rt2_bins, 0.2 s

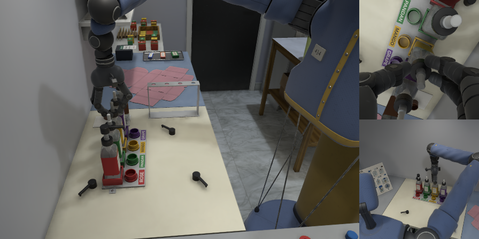R 854 -195 190, -2 0 -100, 98 18 -2, 23, tips 0 -23 175, 15 18 176, -15 26 177. Base. Camera 849 683 710, -22 -80 -55, -96 27 0

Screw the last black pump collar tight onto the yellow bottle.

0 128 128 129 129 128 113 244 128 132 125 128 125 126 128 124 126 128 128 128
